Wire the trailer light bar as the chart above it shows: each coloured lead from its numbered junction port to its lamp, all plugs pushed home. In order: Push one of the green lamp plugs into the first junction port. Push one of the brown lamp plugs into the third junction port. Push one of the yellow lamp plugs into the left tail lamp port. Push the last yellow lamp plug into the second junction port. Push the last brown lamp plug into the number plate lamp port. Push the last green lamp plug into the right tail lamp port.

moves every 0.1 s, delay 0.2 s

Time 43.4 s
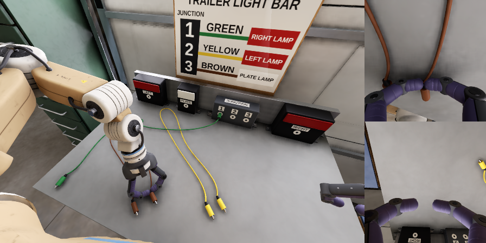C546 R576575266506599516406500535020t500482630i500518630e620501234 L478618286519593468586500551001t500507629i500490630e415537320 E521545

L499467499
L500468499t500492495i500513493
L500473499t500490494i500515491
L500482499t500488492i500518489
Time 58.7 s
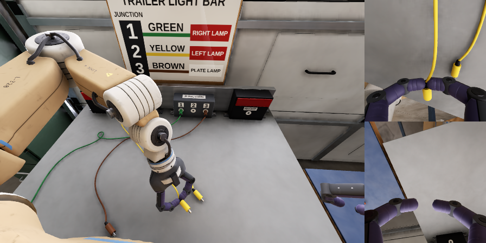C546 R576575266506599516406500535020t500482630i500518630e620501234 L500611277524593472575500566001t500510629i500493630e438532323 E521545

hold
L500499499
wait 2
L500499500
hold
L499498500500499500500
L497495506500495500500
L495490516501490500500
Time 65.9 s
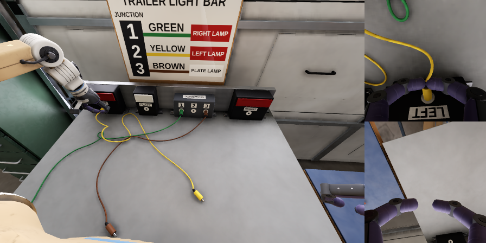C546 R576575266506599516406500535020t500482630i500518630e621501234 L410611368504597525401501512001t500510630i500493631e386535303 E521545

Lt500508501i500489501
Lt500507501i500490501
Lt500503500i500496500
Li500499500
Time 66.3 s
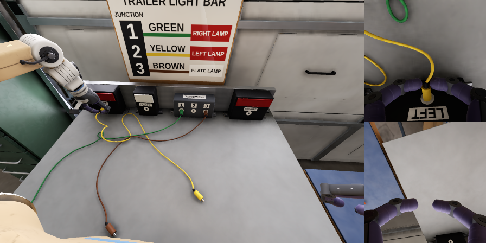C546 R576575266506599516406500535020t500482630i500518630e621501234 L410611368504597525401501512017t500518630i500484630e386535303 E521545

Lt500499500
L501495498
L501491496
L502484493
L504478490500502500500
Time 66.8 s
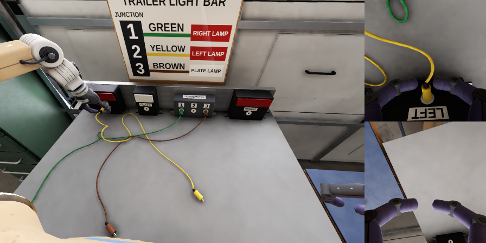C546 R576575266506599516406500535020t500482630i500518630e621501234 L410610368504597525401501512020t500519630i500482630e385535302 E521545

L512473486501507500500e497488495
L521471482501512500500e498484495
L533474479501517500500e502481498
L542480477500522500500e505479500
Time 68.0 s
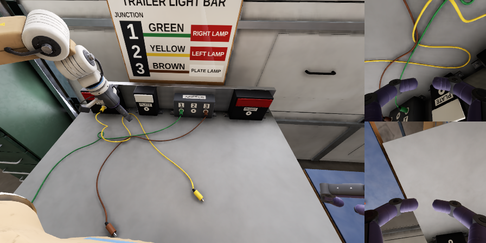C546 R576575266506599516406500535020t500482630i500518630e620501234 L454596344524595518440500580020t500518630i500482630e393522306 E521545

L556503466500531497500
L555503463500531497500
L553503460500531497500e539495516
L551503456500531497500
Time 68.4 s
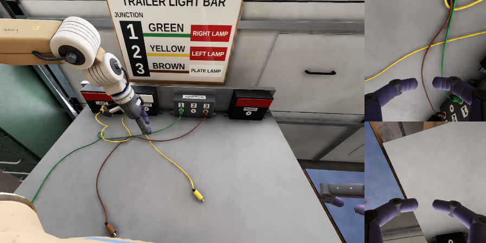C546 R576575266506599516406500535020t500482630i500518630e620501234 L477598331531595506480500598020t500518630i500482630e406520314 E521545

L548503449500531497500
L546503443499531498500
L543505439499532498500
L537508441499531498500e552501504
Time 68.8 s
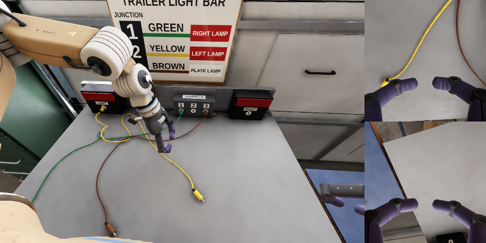C546 R576575266506599516406500535020t500482630i500518630e620501234 L497600312533594492524499597020t500518630i500482630e425518319 E521545

L526514450498530498500e543508503
L516519464498527498500e533514502
L506518480499521498500
L500515491499514498500
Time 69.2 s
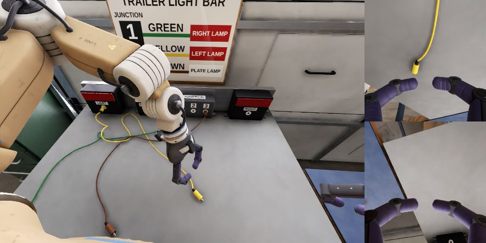C546 R576576266506599516406500535020t500482630i500518630e620501234 L510605291528593477562500578020t500518630i500482630e443521321 E521545

L498507497500507499500
L499502499
hold
hold
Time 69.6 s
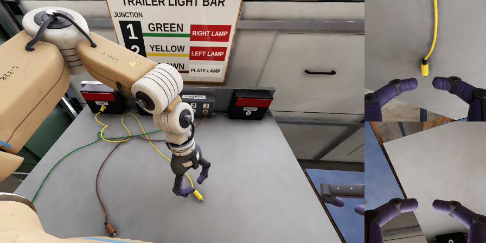C546 R576575266506599516406500535020t500482630i500518630e620501234 L511610287525593472575500566020t500518630i500482630e446523321 E521545

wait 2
L498499499
L497500499
hold
L499499500
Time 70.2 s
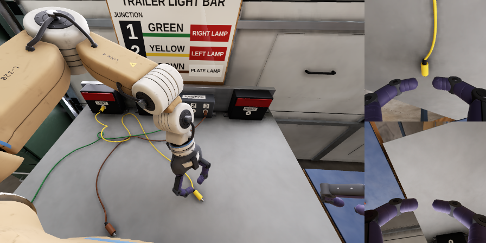C546 R576575266506599516406500535020t500482630i500518630e620501234 L511610287525593472575500566020t500518630i500482630e445524321 E521545

hold
hold
L499509499
L499519499
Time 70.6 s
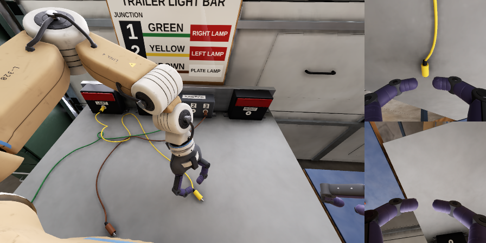C546 R576575266506599516406500535020t500482630i500518630e620501234 L511610287525593472575500566020t500518630i500482630e445524321 E521545

L499521499499500500500
L500517500
L499513499
L499509499
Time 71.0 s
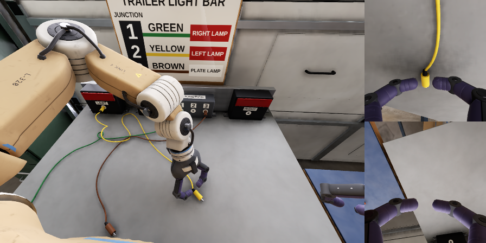C546 R576575266506599516406500535020t500482630i500518630e620501234 L511618287524593471575501566020t500518630i500482630e446530322 E521545

L499505499
hold
hold
Lt500496500i500505500
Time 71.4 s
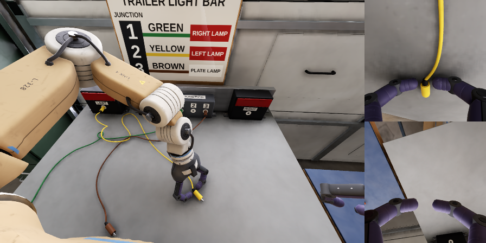C546 R576575266506599516406500535020t500482630i500518630e620501234 L511621287525593471575500566020t500518630i500482630e447532323 E521545

hold
hold
L499500499t500497500i500504500
Li500504501
Lt500497501i500504501
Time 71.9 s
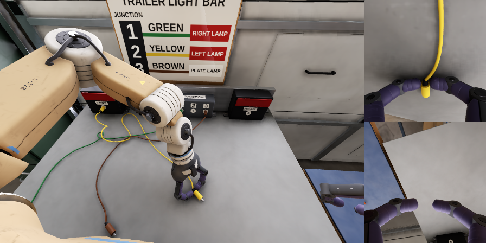C546 R576575266506599516406500535020t500482630i500518630e620501234 L511621287525593471575500566011t500514629i500487630e447532323 E521545

Lt500499499i500504498
Lt500493495i500513492
Lt500487490i500522484
Lt500485489i500524482
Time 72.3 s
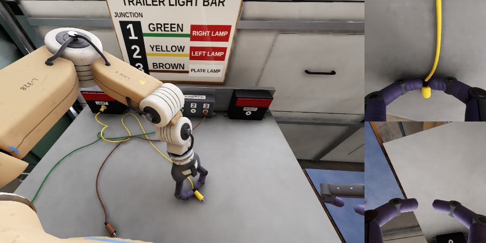C546 R576575266506599516406500535020t500482630i500518630e620501234 L511621287525593471575500566007t500513629i500489630e447532323 E521545

Lt500488494i500518489
L499496499t500492497i500512494
L499493499t500494498i500509496
L499487500i500510495
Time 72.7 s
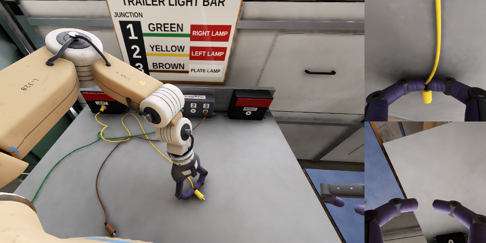C546 R576575266506599516406500535020t500482630i500518630e620501234 L511621287525593471575500566001t500510628i500492629e447532322 E521545

L499482500t500493497i500511494
L499478499
L499478499
L500485499
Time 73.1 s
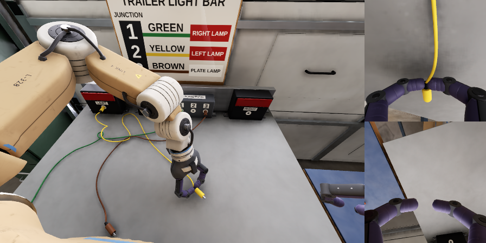C546 R576575266506599516406500535020t500482630i500518630e620501234 L511615287525593472575500566002t500510629i500492629e445528322 E521545

L500494499
hold
hold
L499495505500496500500
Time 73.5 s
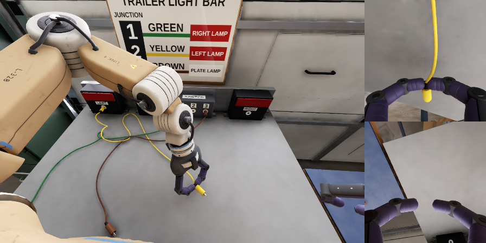C546 R576575266506599516406500535020t500482630i500518630e620501234 L511611287525593471575500566002t500510629i500492630e445525322 E521545

L499489512501490500500e490492500
L499482523501480500500e485487498
L499479531501472501500
L499482535501465501500t500492495i500513492
L500487536501461502500t500490494i500515490
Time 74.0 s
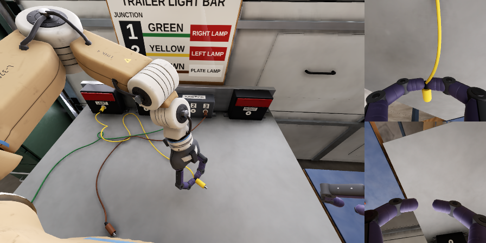C546 R576575266506599516406500535020t500482630i500518630e620501234 L511606294529593477561500579002t500510629i500492630e439521321 E521545

L500494535500458502500t500488493i500518488
L500498534500457502500t500487492i500520487
L500501533500456502500t500486490i500522484e508497499
L501501533501456502500t500484489i500524482
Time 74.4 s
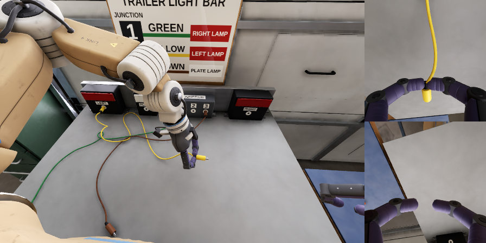C546 R576576266506599516406500535020t500482630i500518630e620501234 L511603309534594496509501600001t500510629i500492629e436520321 E521545

L501501533500456502500
L501500534500456502500
L501501534499456502500
L502501533499457501500
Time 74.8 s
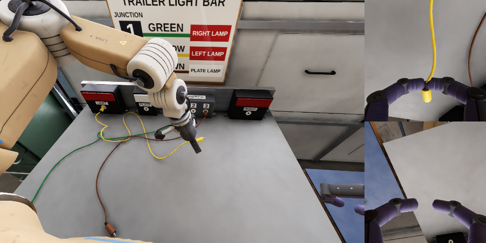C546 R576575266506599516406500535020t500482630i500518630e620501234 L511603324527595516449501586000t500509629i500492629e443519320 E521545

L502502533499457501500e530500494
L501503534499459501500e533497491
L501507534500468501500e529502492
L501512532500477500500
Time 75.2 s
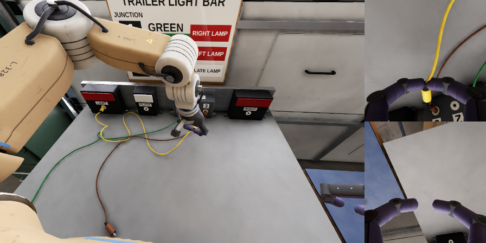C546 R576575266506599516406500535020t500482630i500518630e620501234 L512604339512596526409501540000t500509629i500492629e455519318 E521545

L501514528500486500500
L500513524501493500500
L500509516501497500500
L500505509
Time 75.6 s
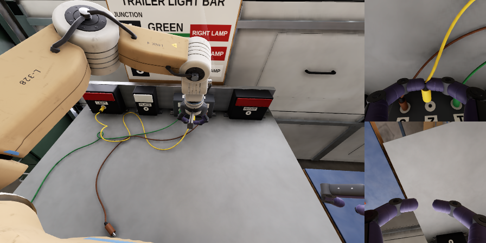C546 R576575266506599516406500535020t500482630i500518630e620501234 L512609352503596527401500511000t500509629i500492629e463524317 E521545

Lt500486491i500523484
L499499501t500489494i500518489
Lt500493496i500513493
Lt500493496i500512493
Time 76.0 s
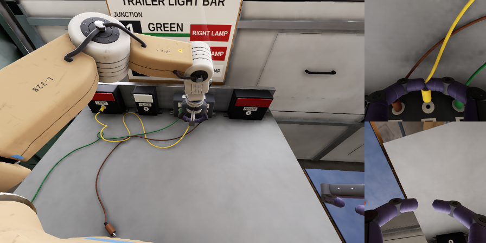C546 R576575265506599516406500535020t500482630i500518630e620501234 L513612356503596528400500510000t500509629i500492629e464525316 E521545

hold
L499499503
L499499506499500499500
L499499508
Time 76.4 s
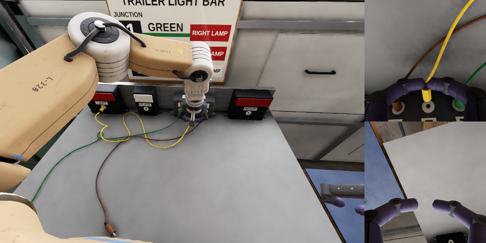C546 R576575266506599516406500535020t500482630i500518630e620501234 L513612356503596528400500510001t500510629i500492630e464526316 E521545

L499499507
L500499506
L500498505
L499498506
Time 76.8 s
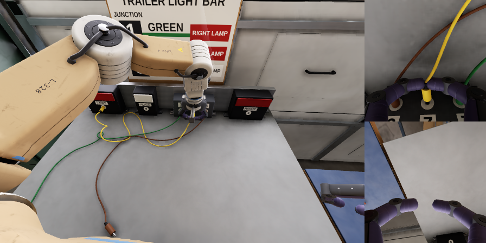C546 R576575266506599516406500535020t500482630i500518630e620501234 L513612360503596527400501510001t500510629i500492630e465527316 E521545

L499497507
L499497508t500490494i500515490
L499497509t500489493i500518488
L499497509501500500500t500487492i500520487
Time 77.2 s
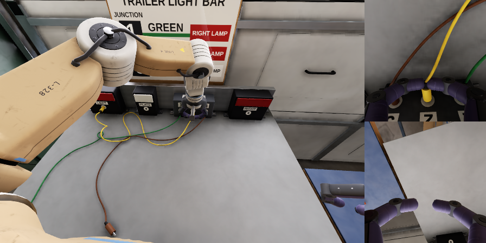C546 R576575266506599516406500535020t500482630i500518630e620501234 L513612362503596526400501510001t500510629i500492630e467527316 E521545

L499497509t500486490i500522484
Lt500484489i500524482
Lt500483488i500525481
hold
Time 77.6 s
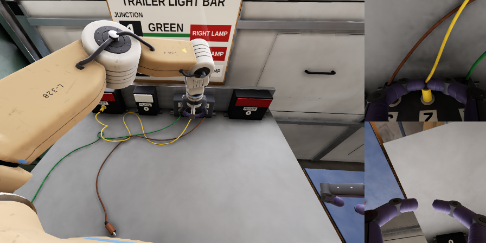C546 R576575266506599516406500535020t500482630i500518630e620501234 L513612363503597526401500510001t500510629i500492630e468528316 E521545

hold
L499497503
L499498500
L499499498
L498498497
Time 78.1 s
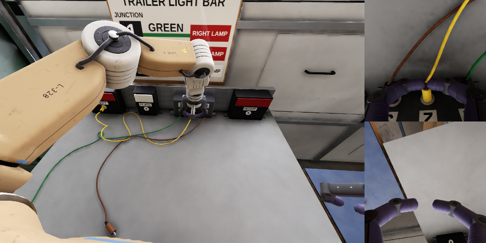C546 R576575266506599516406500535020t500482630i500518630e620501234 L513612363503596527400500510000t500510629i500493630e468528316 E521545

hold
Lt500485490i500523483
Lt500488493i500518488
L499499498t500492495i500513492
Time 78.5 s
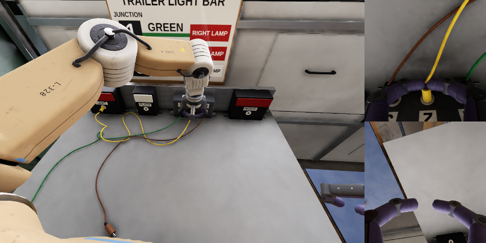C546 R576575265506599516406500535020t500482630i500518630e620501233 L513612362503596527400501510000t500509629i500492630e467527316 E521545

hold
Lt500491494i500515491
Lt500495496i500509494
Lt500503499i500498498
Lt500508501i500491500
Lt500508502i500489501
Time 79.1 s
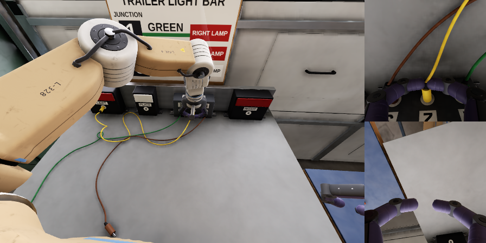C546 R576575265506599516406500535020t500482630i500518630e620501233 L513612362503596527400501510002t500510630i500492630e467528315 E521545

Lt500507501
Lt500503500i500496501
Lt500500499i500499500
hold
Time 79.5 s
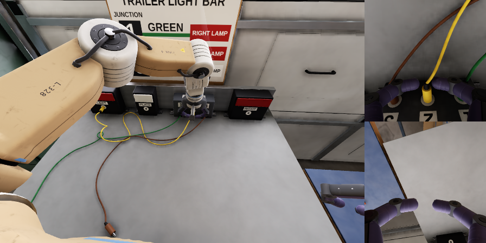C546 R576575265506599516406500535020t500482630i500518630e620501234 L513612362503596527400500510020t500519631i500482631e467528316 E521545

L499496498
L498493497
L498488494
L497483491
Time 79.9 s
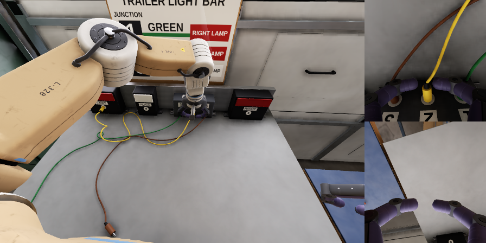C546 R576575265506599516406500535020t500482630i500518630e620501234 L513611362503596527401501510020t500519630i500482631e467527316 E521545

L496476485
L495472480
L494472476e491474496
L493474475e492473494
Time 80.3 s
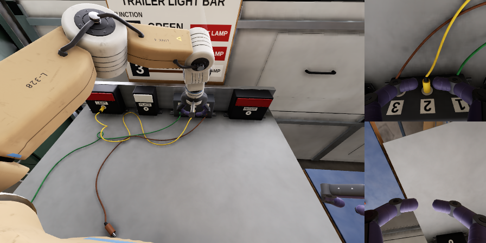C546 R576575265506599516406500535020t500482630i500518630e620501233 L512602356503596527401501510020t500519630i500482631e463520316 E521545

L494479479e494479494
L495487485e497488496
L497493493e500494497
hold
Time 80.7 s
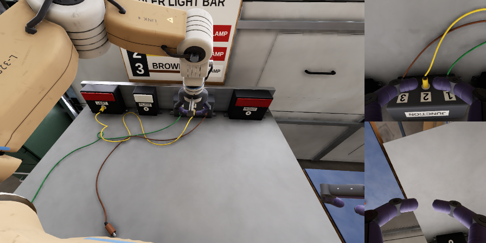C546 R576575266506599516406500535020t500482630i500518630e620501234 L510594349503596527400501510020t500519630i500482631e459511314 E521545

hold
hold
B500500501
B500502508
B499505522
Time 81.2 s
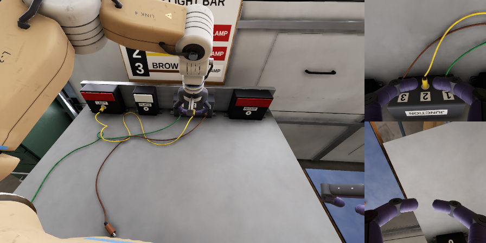C546 R576575266506599516406500535020t500482630i500518630e620501234 L510593348503596527400501510020t500519630i500482631e459510313 E521545

B498509538
B498512552
B497515563
B496517570
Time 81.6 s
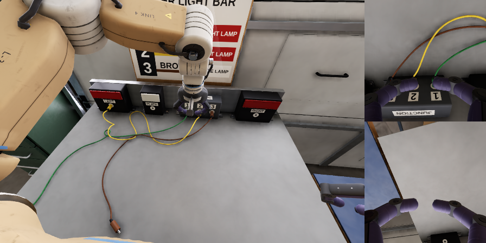C546 R576575266506599516406500535020t500482630i500518630e618501237 L510593348503596527400500510020t500519630i500482631e455510313 E521545

B496518574
B497517573
B497516568
B497514559
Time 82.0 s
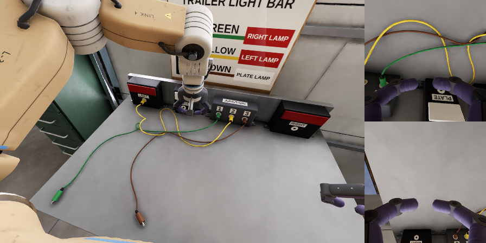C546 R576575265506599516406500535020t500482630i500518630e619501237 L510593348503596527400501510020t500519630i500482631e455510312 E521545

B497511548
B498508533
B499504516
hold
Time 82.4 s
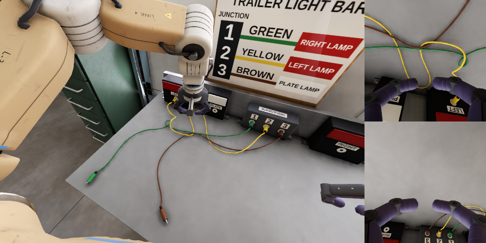C546 R576575265506599516406500535020t500482630i500518630e620501234 L510593348503596527400501510020t500519630i500482631e458510313 E521545

hold
hold
hold
hold
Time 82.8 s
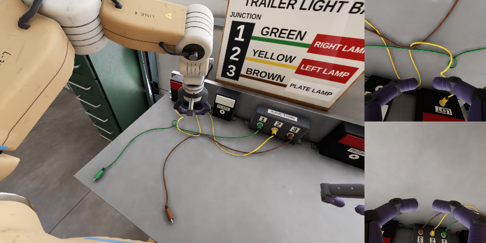C546 R576575266506599516406500535020t500482630i500518630e620501234 L510593348503596527400501510020t500519630i500482631e459510313 E521545

L497499493500506500500
L496500485501513500500
L493501475501524499500
L492502467501533499500
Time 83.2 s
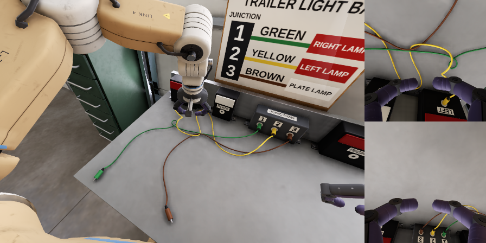C546 R576575266506599516406500535020t500482630i500518630e620501234 L510594345505596527402500518020t500519630i500482631e456510314 E521545

L491503462501540499500
L491504460501542499500e470497503
L491504458501544499500
L491504457501544499500
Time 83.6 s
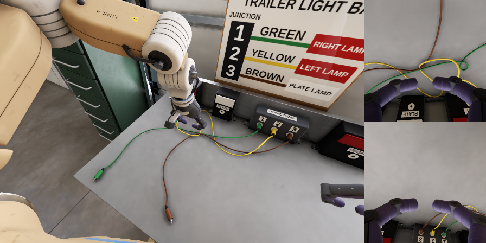C546 R576575266506599516406500535020t500482630i500518630e620501234 L507595331520595523424500565020t500519630i500482631e444508316 E521545

L490504457500544499500
L489504456500544498500
L488504455500544498500e479506502
L488504454499543498500
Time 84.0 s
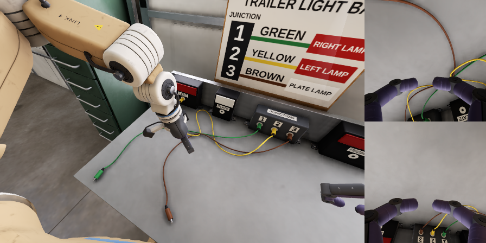C546 R576575266506599516406500535020t500482630i500518630e620501234 L504597313531595508477500597020t500519630i500482631e433509317 E521545

L488504454499544499500
L487504454499544499500
L488505454499544499500
L488508457498543499500e509506504
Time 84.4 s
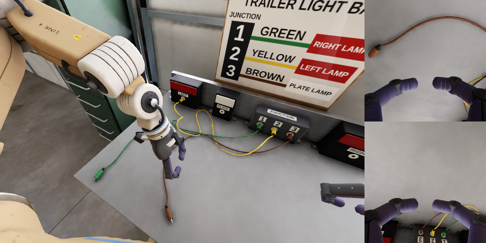C546 R576575266506599516406500535020t500482630i500518630e620501234 L499599294532594488538499593020t500519630i500482631e429512318 E521545

L486514463498539499500e513510505
L484520468498535499500e514514506
L485519476499526499500
L489515485499517499500
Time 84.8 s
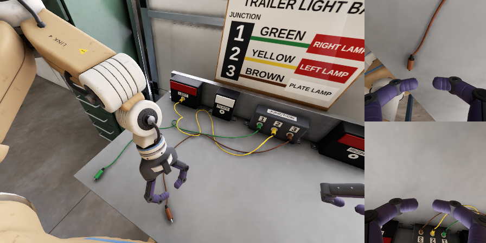C546 R576575266506599516406500535020t500482630i500518630e620501234 L493605278521593470582500558020t500519630i500482631e434516320 E521545

L493508493
L497502498500502500500
hold
hold
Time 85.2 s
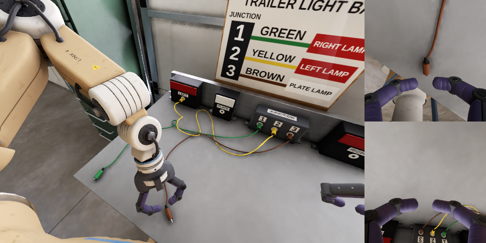C546 R576575266506599516406500535020t500482630i500518630e620501234 L490610274517593466590500545020t500519630i500482631e435519321 E521545

L501510501
L501520502
L500522502
L500517501
L500512500
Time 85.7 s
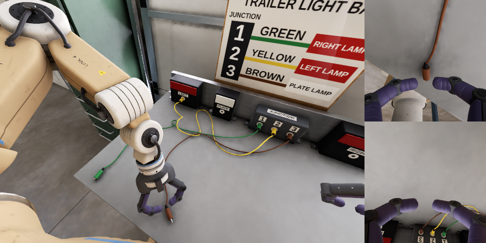C546 R576575266506599516406500535020t500482630i500518630e620501234 L491615275517593466590500545020t500519630i500482631e437524322 E521545

L499509499
L499505499
L499502499
hold
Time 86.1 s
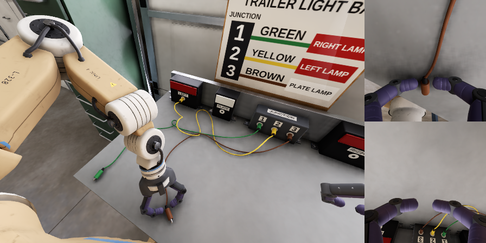C546 R576575266506599516406500535020t500482630i500518630e620501234 L491620275517593466589500545020t500519630i500482630e438528323 E521545

Lt500495501i500504501
hold
Li500504501
Lt500497500i500505500
L500501499i500505500
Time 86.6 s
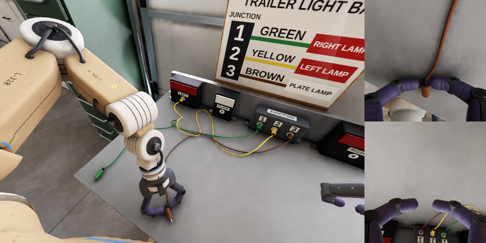C546 R576575266506599516406500535020t500482630i500518630e620501234 L491620275517593466589500545012t500514630i500485630e438528323 E521545

Lt500497500i500505500
Lt500499499i500505498
Lt500492495i500514492
Lt500487490i500522484
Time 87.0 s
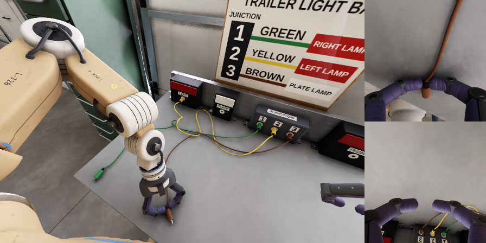C546 R576575266506599516406500535020t500482630i500518630e620501234 L491620275517593466589500545006t500512629i500489630e438528323 E521545

Lt500485490i500523483
L499497499t500488494i500518489
L499495499t500492497i500513494
L499490500t500494498i500509496
